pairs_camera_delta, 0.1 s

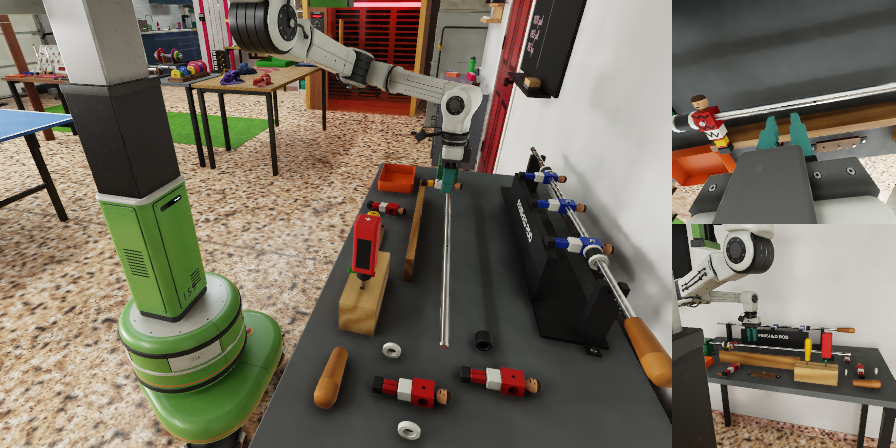R 306 -103 1014, 1 87 50, -26 48 -84, 20. Base. Camera 1366, 0 -86 -50

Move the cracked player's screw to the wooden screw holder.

position x=+19 y=-24 z=+46 rotation rx=+0.2 ry=+0.0 rz=-0.1 | base forward=+0 left=+0 turn_left=+0.0
